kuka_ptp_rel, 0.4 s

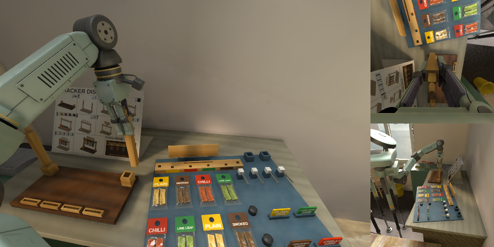R joints -59 114 63 84 60 115 70, 682 78 261, -3 -10 -99, -94 33 0, 20. Torso joints 609. Base. Head -11 29. Camera 245 -17 505, 85 -17 -49, -19 -98 0

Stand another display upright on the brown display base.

PTP_REL {A1 -3.17, A2 -2.51, A3 1.74, A4 1.56, A5 1.82, A6 -1.76, A7 4.29}
GRIP(9.0)
